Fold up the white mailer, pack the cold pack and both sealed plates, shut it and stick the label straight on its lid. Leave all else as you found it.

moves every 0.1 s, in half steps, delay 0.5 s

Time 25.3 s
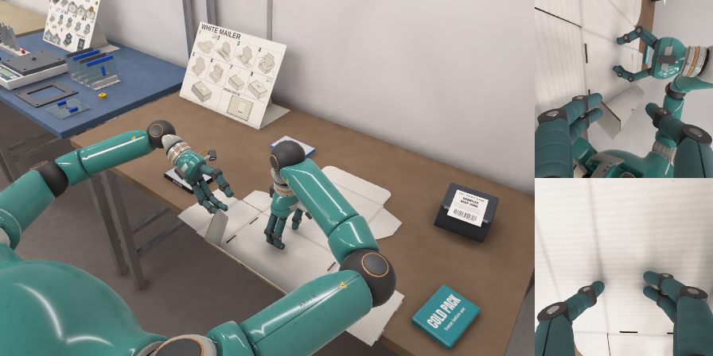C538 R510679427503600505438506422053t500464645i512535647m488535647e539635358 L472659434569543442533410473059t500539646i512463647m488463646e363655448

R455492439497502503500i500490501m500490501e516482473 L524498592498488496500
R465508452498502501500m500491501 L526518591499486498500
R482528475503500497500 L526536587499486498500
R494534492509500491500i500498500 L523558564499488498500
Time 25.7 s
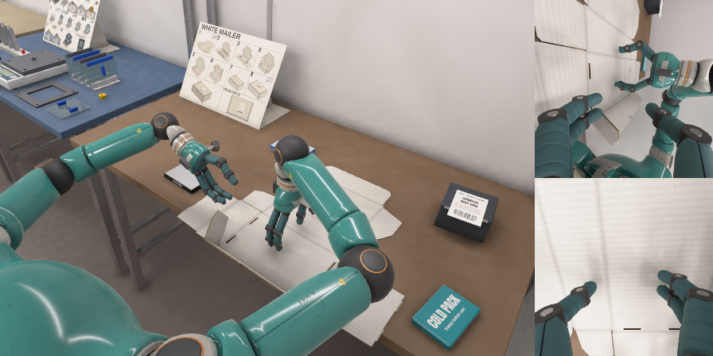C538 R510676427502600502437503422098t500448645i512563646m488563646e539632358 L476656447573541445533409475059t500539646i512463647m488463646e369652449

R497518499517500488500 L519580533499488498500
R497504499519500485500 L511572510499488498500
R497504497520500482500 L503538503
R497506497520500482500m500498500
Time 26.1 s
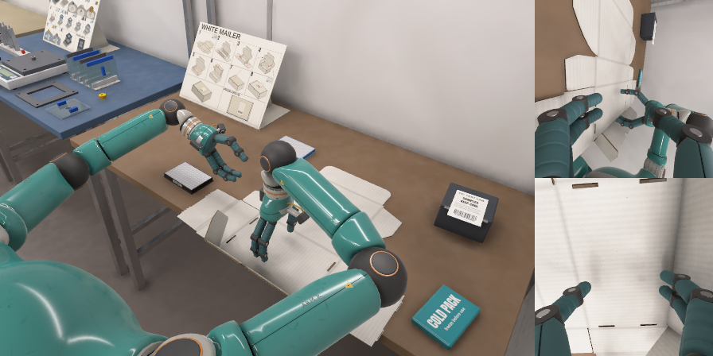C538 R502676416502600502436503423094t500445645i512556646m488556647e542631353 L481656467578539451533408479059t500539646i512463647m488463646e381649448

R499508498520502482500 L501502502
R500510500518502485500i500499501m500497501 L516502491500502500500
R501512502 L542500468500504500500
Ri500498501m500496501 L554484455501506502500
